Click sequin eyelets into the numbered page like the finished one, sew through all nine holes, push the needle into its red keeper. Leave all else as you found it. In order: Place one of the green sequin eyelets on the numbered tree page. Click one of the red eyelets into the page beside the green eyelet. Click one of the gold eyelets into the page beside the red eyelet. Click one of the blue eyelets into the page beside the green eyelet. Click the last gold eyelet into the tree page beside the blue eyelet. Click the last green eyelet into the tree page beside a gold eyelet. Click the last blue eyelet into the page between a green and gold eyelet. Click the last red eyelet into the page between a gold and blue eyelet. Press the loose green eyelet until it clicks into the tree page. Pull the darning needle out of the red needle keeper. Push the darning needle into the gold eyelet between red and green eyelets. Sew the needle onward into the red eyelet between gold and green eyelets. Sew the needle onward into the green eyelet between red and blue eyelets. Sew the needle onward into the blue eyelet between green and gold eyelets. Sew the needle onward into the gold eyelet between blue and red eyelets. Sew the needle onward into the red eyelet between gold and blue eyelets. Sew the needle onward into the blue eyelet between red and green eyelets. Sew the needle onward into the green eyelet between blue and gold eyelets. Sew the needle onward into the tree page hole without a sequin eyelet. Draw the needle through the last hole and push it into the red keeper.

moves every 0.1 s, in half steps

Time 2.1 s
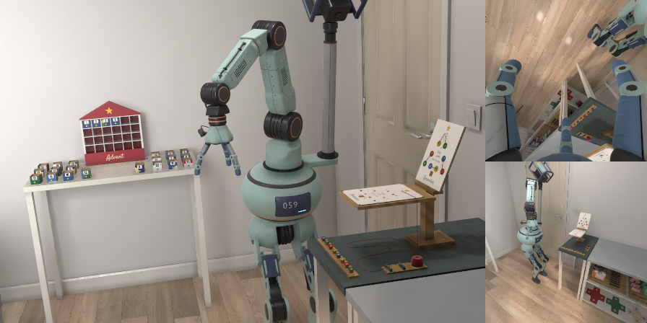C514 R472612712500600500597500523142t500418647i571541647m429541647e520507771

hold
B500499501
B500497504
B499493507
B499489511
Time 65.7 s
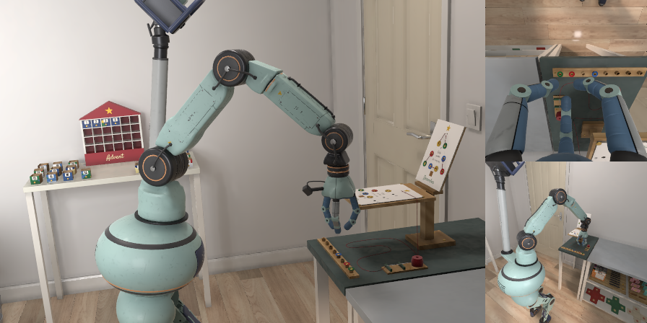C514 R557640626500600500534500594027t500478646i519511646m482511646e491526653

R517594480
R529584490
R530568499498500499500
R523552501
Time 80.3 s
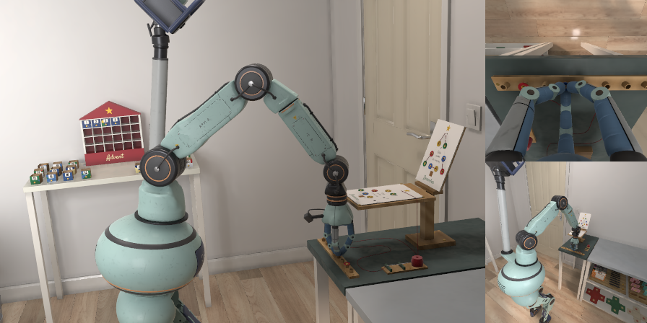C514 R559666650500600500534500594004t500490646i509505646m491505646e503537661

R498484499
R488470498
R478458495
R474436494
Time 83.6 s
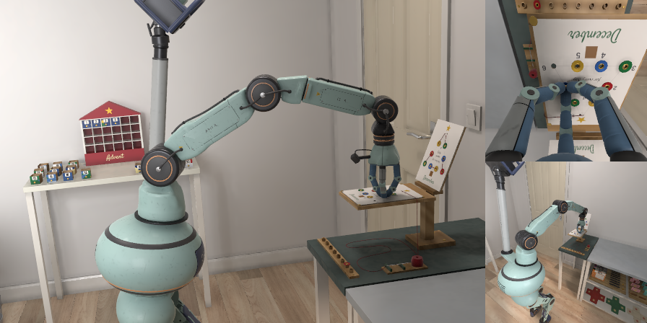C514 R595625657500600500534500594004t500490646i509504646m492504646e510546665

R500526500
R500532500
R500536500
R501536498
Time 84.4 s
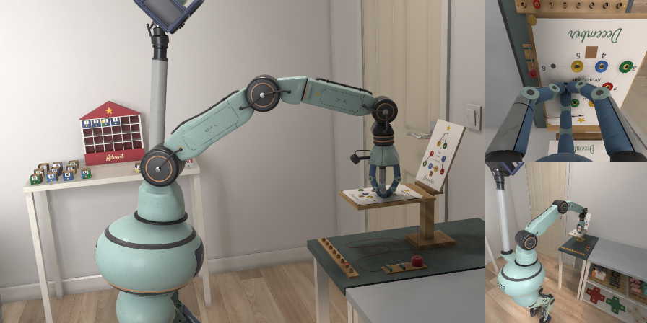C514 R595626657500600500534499594004t500490646i509504646m492504646e510546665

R501498498
R500496500
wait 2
Rt500505497i490495495m509495495
Rt500500499i497499498m502499498
Rt500493501i505504500m494504500
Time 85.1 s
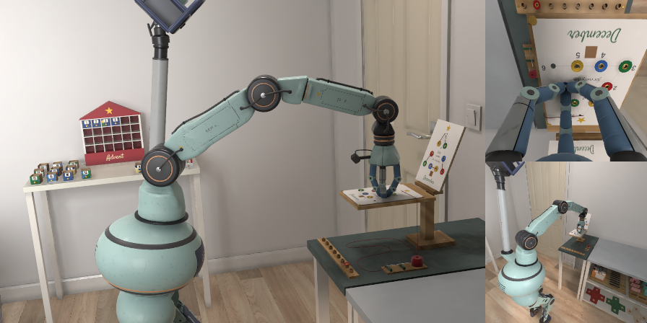C514 R595625657500600501534500594004t500489646i509504646m492504646e510546665

Rt500491501i508505500m492505500
Ri508506501m491506501
Ri505503501m495503501
hold
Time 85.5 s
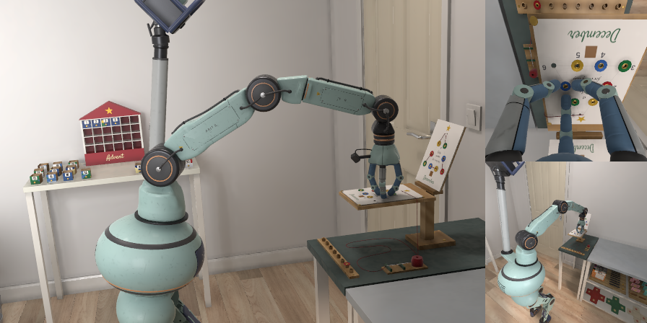C514 R595625657500600500534500594022t500481647i516510647m484509646e510546665

hold
R497490497t500497500i502501500m497502500
R490472494
R467470483t500498500i502501500m498501500
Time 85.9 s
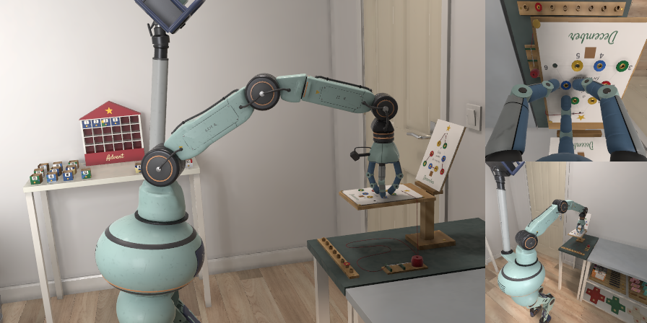C514 R595623657500600500533500594025t500479647i517510647m482510647e509544665

R436482467
R412492458
R405494455
R405498455
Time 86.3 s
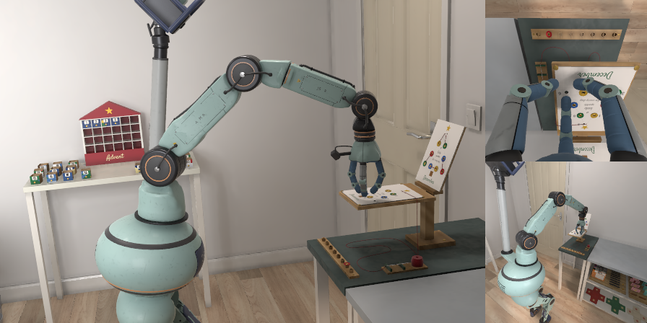C514 R577619648500600501534499594028t500478647i519511647m481511647e495528662

R408502454
R414518454
R427542457
R450568463
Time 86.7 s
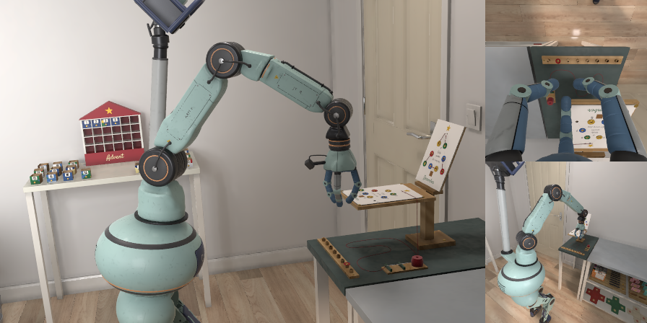C514 R558624638500600501534499594028t500478647i519511647m481511647e485520660

R476588472
R495600481
R503602484
R515598489
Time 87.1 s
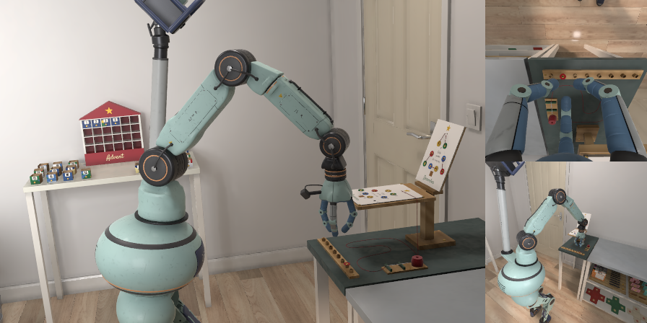C514 R555645633499600501534500594028t500478647i519511647m481511647e492527655

R528590495
R531574500498502499500
R524556502
R514540502
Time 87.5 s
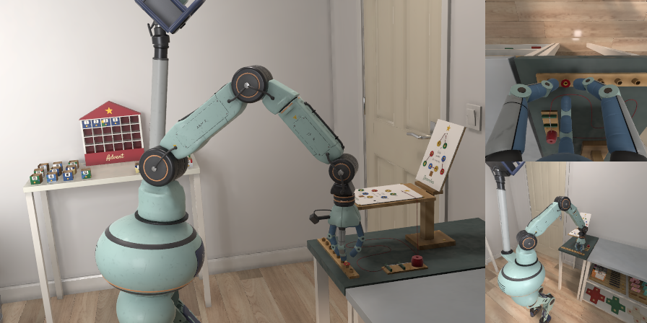C514 R561662632499600500534500594028t500478647i519511647m481511647e502538652

R506528499
R500518500
hold
hold
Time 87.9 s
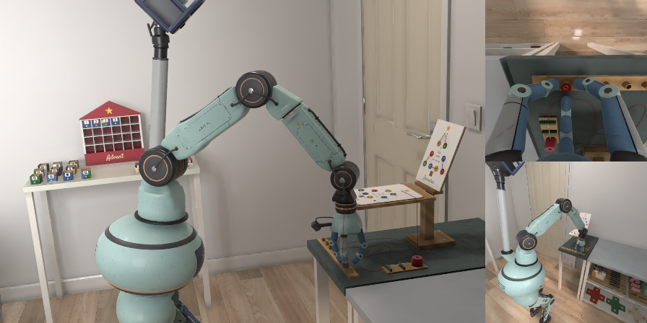C514 R562666632500600500534500594028t500478647i519511647m481511647e504541652

hold
R500500500
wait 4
Rt500505500i495497500m504498500
hold
Rt500505500i495497500m504498500
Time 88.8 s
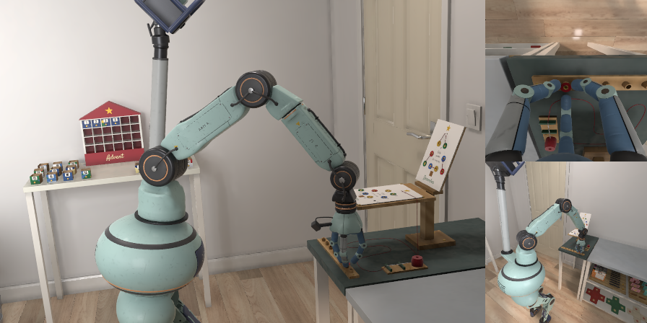C514 R562666632500600500534500594022t500481647i516509647m483510647e504541652

Rt500505500i495497500m504497500
Rt500505500i495497500m504497500
Rt500505500i495497500m504497500
Rt500505500i495497500m505498500
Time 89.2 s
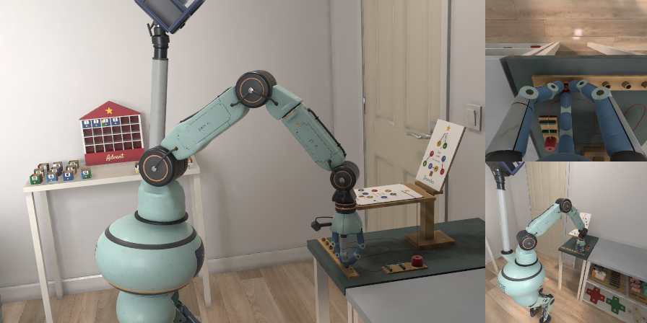C514 R562666632500600500534500594010t500487647i511506648m488506647e504541652

Rt500505500i499499499m505498500
Rt500506500m505497500
Rt500506499m505497499
Rt500505499m506497499
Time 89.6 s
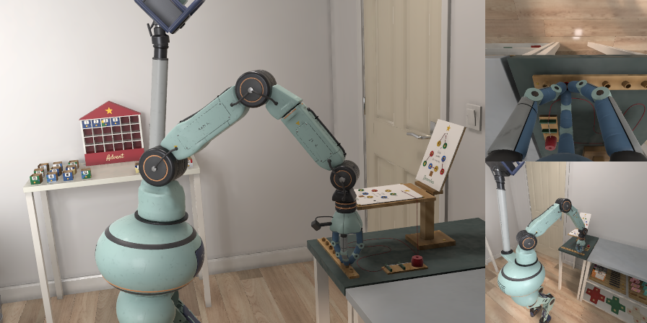C514 R562666632500600500534500594004t500492647i511506647m492505647e504540652

Rt500503498i495498498m504497497
Rt500506496i491495496m508495495
Rt500509494i487493493m512493492
hold
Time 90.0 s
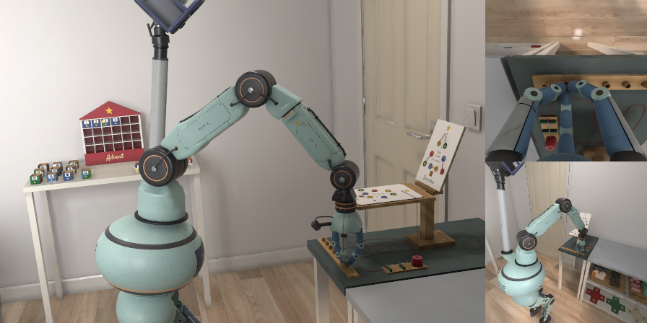C514 R562666632500600500534500594004t500492647i510505647m492505647e504541652

hold
hold
hold
R500494500
R499484502
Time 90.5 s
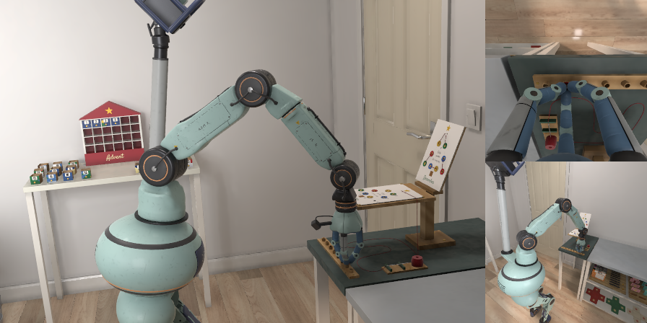C514 R562665632500600500534500594004t500492647i510505647m492505647e504540652

R490474499t500507497i491495495m508495495
R481462497
R474442497
R470424498
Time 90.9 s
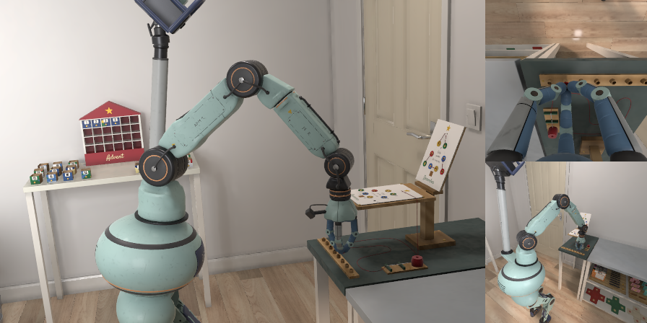C514 R557654632500600500534500594004t500492647i510505647m492505647e498533653

R479410503
R492404509t500508496i489494494m510494494
R501404511t500509495i488494493m511493493
R508406515t500510495m512493493
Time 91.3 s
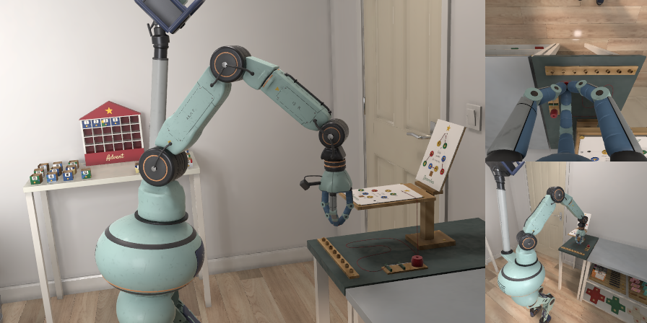C514 R556633633500600500534500594004t500492647i510505647m492505647e488523657

R525414523
R544426532i488493493m512493492
R567454538
R581482544
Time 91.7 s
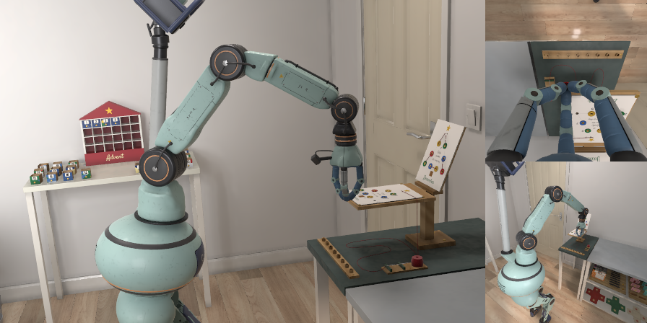C514 R567620641500600500534500594004t500492647i510505647m492505647e488522660

R585498545
R580506541
R565510534
R552512525
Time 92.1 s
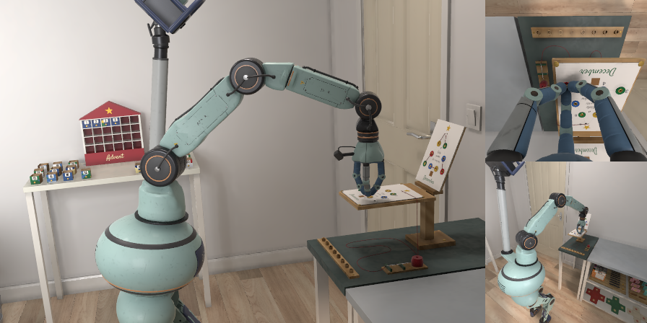C514 R583621650499600500534500594004t500492647i510505647m492505647e499532662

R532514514t500508496i489494494m510494494
R518516507t500507496i491495495m508495495
R507510501
hold
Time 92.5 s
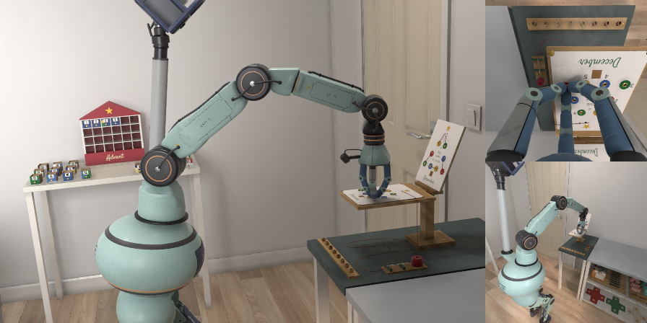C514 R587623651500600500534500594004t500492647i510505647m492505647e503537663

hold
hold
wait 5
R501506498
R503514497
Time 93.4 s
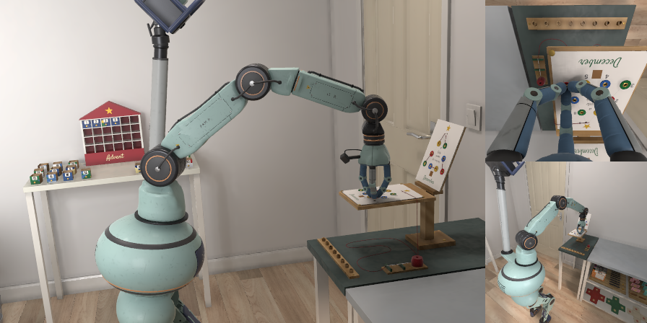C514 R587624651500600500534500594004t500492647i510505647m492505647e504537663

R501516498
R500514500
R500518500
R500526500t500508496i489494494m510494494
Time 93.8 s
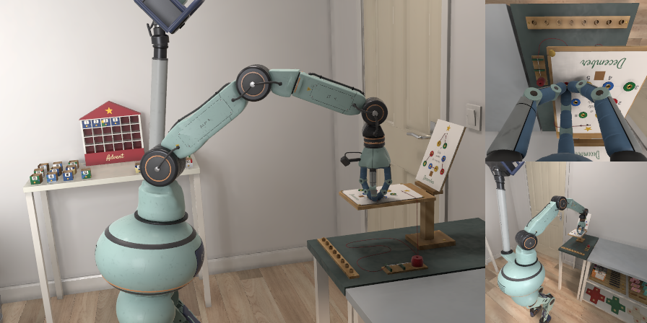C514 R587625651501600500534500594004t500492647i510505647m492505647e504538663

R502532501t500509495i488494493m511493493
R502536501t500510495m512493493
hold
hold
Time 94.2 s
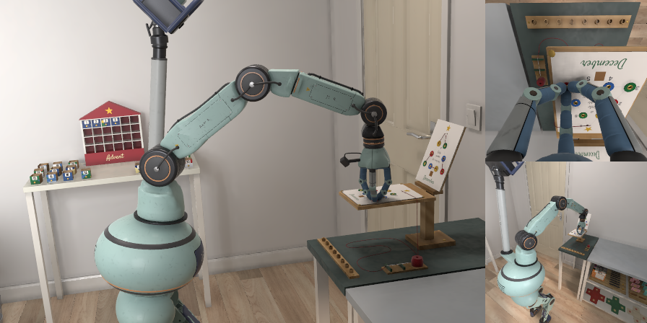C514 R587625651501600500534500594004t500492646i510505646m492505646e504538663

R502526501500498503500
R502514501
R502506501
R500498500
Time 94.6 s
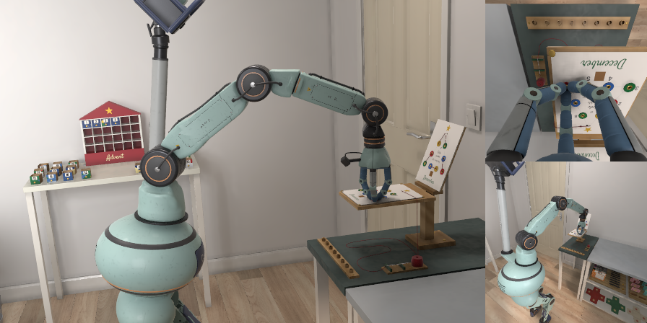C514 R587625651500600500534500594004t500492647i510505646m492505647e504538663

R500496500
Ri488493493
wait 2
Rt500508496i489494494m510494494
Rt500500498i496498497m503499497
Rt500492499i504503499m494503499
Rt500489500i507504500m491505500
